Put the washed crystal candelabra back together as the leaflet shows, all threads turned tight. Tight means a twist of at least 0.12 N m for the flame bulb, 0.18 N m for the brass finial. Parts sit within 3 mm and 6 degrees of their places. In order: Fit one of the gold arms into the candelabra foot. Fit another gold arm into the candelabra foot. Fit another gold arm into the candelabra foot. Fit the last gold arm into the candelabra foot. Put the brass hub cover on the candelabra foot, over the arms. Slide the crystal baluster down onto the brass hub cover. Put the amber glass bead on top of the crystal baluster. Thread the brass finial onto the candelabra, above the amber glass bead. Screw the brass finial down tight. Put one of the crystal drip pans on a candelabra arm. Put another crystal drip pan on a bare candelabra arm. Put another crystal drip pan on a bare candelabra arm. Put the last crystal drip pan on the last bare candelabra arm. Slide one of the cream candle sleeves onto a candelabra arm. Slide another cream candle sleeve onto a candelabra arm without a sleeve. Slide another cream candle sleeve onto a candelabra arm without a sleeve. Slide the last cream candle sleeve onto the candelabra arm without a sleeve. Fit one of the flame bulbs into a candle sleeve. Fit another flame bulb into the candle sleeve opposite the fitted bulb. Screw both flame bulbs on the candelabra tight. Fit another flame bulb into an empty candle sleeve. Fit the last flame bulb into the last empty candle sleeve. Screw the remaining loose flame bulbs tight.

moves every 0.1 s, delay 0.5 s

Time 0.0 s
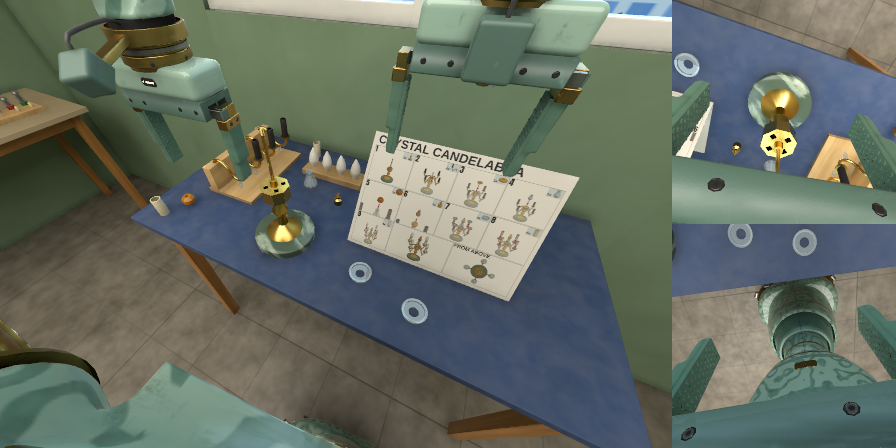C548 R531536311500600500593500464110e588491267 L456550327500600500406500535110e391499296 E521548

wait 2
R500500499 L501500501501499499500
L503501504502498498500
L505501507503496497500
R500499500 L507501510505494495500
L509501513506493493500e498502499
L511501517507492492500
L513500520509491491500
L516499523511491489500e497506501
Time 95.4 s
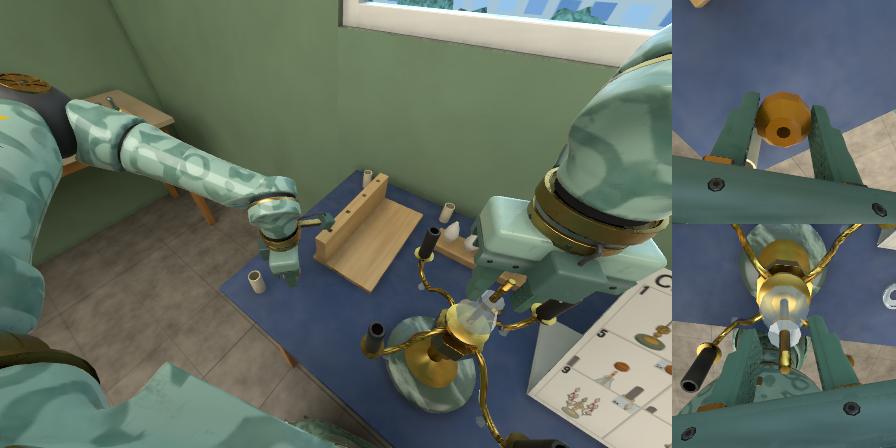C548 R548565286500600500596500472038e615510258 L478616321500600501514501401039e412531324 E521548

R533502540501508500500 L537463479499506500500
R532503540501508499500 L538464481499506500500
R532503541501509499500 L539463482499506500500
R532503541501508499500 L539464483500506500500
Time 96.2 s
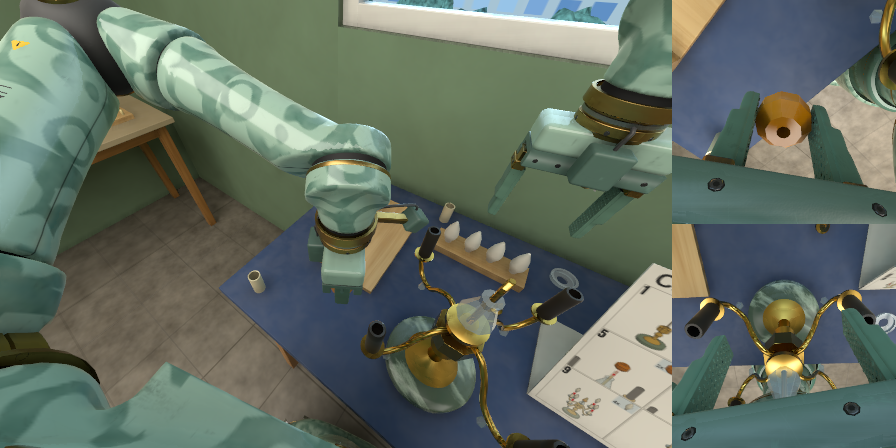C548 R569559312500600499589500455087e615507255 L506586300500600501493501400039e440513328 E521548

R525502531501506499500 L539464485500507500500
R517502521501504499500 L537467485500506500500
R508501511 L530474488500505499500
R502500504501501499500 L520482492500504499500
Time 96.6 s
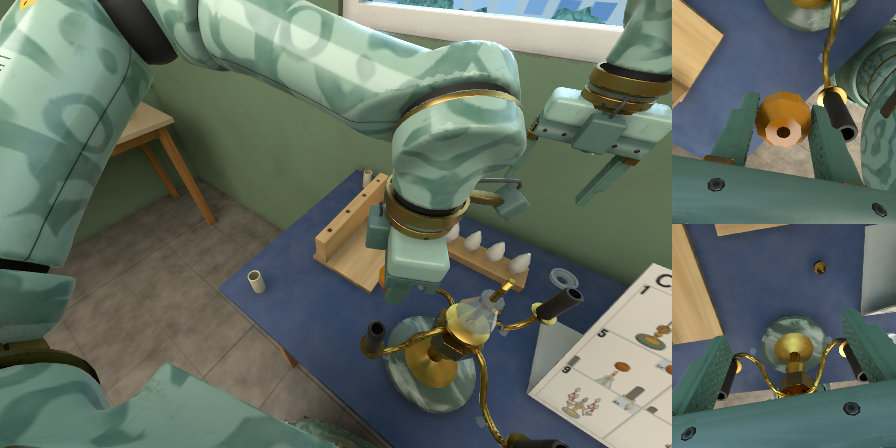C548 R582560329499600499583500445087e611508261 L522571294500600501484501401039e457504324 E521548

L510490496
L505495497
hold
L500499500
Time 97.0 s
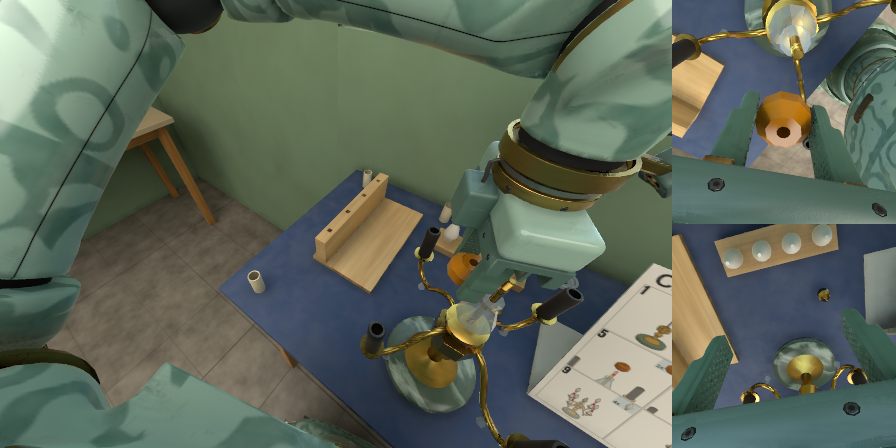C548 R591561341499600499579500438087e603510269 L539556288499600500474500403039e471497316 E521548

hold
hold
hold
hold
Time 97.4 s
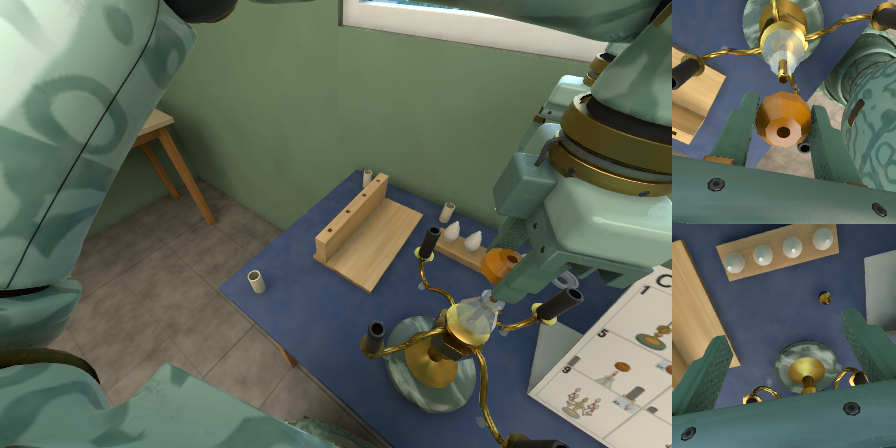C548 R591561341500600500579500438087e603510270 L543553287500600500472500404039e476494312 E521548

hold
hold
L499499499
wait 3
L507501499
L514503499
R500499500 L514504498
L509504499
hold
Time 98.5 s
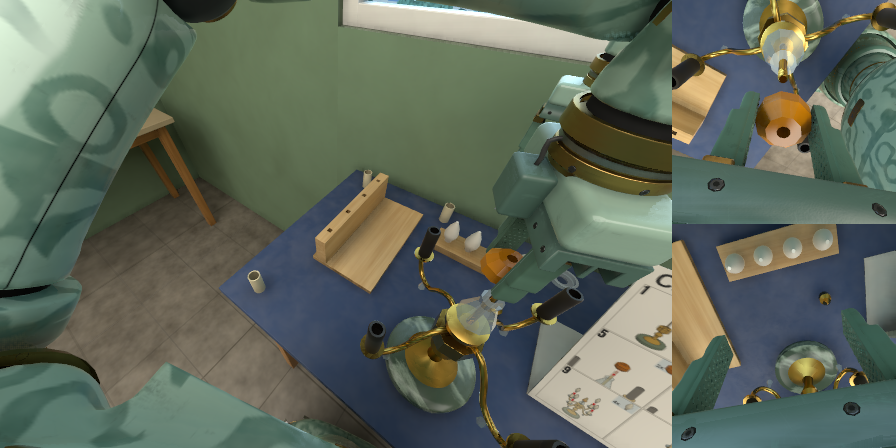C548 R591561341500600500579500438087e603510269 L543553287500600500472500404039e476494312 E521548

hold
hold
hold
L500500499
